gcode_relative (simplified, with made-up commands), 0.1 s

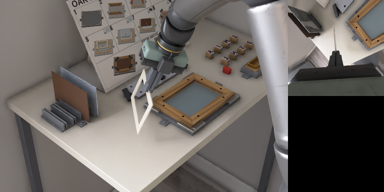R 537 -115 1002, 25 25 -93, -57 -74 -36, 1. Camera -93 570 1665, 55 -58 -60, -72 -69 0

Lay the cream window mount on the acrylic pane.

G91 G1 X-4.9 Y-20.9 Z-2.0 A2.3 B-2.1 C-5.8 S2.2
